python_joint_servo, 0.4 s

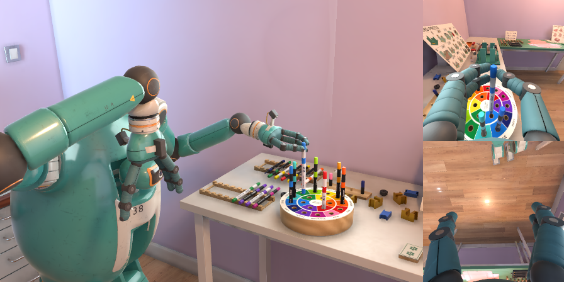R joints 108 78 -60 128 122 -99 0, 303 -189 334, 0 0 -100, 18 98 -1, 126, tips 0 -75 146, 12 74 147, -12 74 147. L joints -13 43 35 127 74 -38 74, 429 441 241, 96 -21 -17, -22 -98 -1, 7, tips 0 12 145, 12 -12 147, -12 -12 146. Torso joints 477. Base. Camera 829 -924 764, -44 84 -33, 89 45 -5
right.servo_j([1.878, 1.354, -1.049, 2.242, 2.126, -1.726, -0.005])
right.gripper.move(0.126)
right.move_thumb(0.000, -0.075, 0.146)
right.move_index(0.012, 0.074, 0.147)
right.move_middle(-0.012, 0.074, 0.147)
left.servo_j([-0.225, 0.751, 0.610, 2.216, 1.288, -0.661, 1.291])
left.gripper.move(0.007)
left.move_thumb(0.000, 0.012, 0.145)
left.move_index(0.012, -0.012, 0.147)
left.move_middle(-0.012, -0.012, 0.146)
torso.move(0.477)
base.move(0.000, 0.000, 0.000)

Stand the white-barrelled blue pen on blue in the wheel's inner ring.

left.servo_j([-0.230, 0.730, 0.581, 2.199, 1.288, -0.642, 1.257])
left.gripper.move(0.000)
left.move_thumb(0.000, 0.006, 0.143)
left.move_index(0.012, -0.006, 0.144)
left.move_middle(-0.012, -0.007, 0.144)
